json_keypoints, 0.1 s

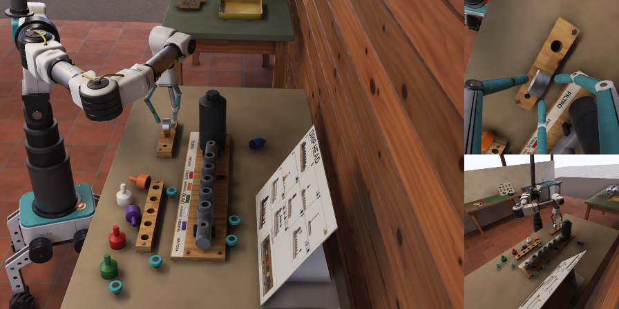R 431 -291 92, 0 0 -100, 94 -34 0, 51, tips 0 -32 199, 28 16 200, -27 17 200. Base. Camera 132 -1836 1024, 27 78 -56, 95 -31 2
{"arm": {"points": [431.4, -290.7, 212.5, 397.6, -278.8, 92.6, 464.1, -303.0, 92.4], "thumb": [0.0, -31.7, 199.3], "index": [27.7, 15.8, 199.6], "middle": [-27.1, 16.6, 199.8]}, "base": [0.0, 0.0, 0.000]}

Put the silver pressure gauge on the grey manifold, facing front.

{"arm": {"points": [430.4, -290.7, 208.4, 397.1, -278.4, 88.5, 463.4, -302.6, 88.3], "index": [27.3, 15.6, 199.8], "middle": [-27.1, 16.5, 199.9]}, "base": [0.1, 0.1, 0.000]}
